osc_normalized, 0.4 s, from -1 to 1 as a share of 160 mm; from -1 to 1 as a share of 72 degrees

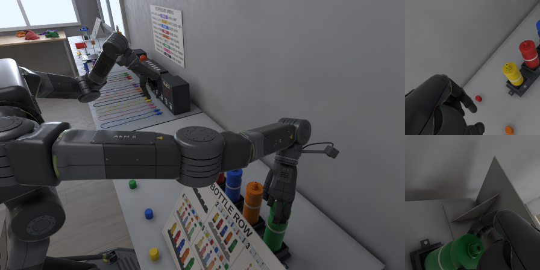R 501 -484 201, -1 3 -100, -86 -52 -1, 47, tips 17 15 124, 24 78 125, 6 76 124, -10 43 56, -22 41 51. L 452 117 351, 0 0 -100, -91 42 0, 8, tips 15 -30 125, 15 -63 126, 6 -43 75, -10 -40 66, -22 -39 59. Base. Camera 82 -684 732, 51 66 -56, 79 -62 -1

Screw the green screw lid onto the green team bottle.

[0.006, -0.002, 0.000, -0.025, -0.004, 0.021, -0.05, -0.024, -0.253, 0.076, 0.013, 0.141, 0.031, 0.003, 0.123, 0.042, 0.000, 0.000, 0.000, 0.000, 0.000, 0.000, 0.000, 0.000, 0.000, 0.000, 0.000, 0.000, 0.83, 0.000, 0.000, 0.000, 0.000, 0.000, 0.000, 0.000, 0.000, 0.000, 0.000, 0.000, 0.000, 0.000, 0.000, 0.000, 0.000, 0.000, 0.000]
